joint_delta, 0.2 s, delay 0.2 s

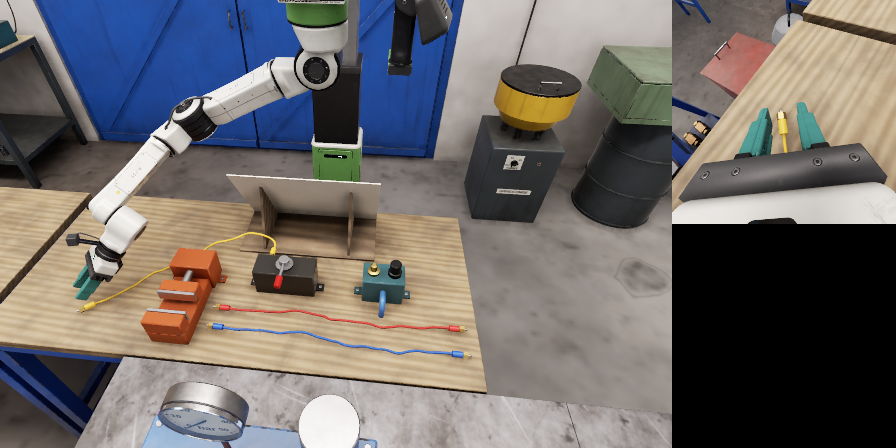R joints 88 67 -101 55 -143 27 52, 748 -592 66, 48 -58 -65, -77 -63 0, 36. Torso joints 588. Base. Camera 1309 155 900, -73 -9 -68, -11 99 -1

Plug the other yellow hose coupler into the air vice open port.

R491489509483475493512500 B500500500
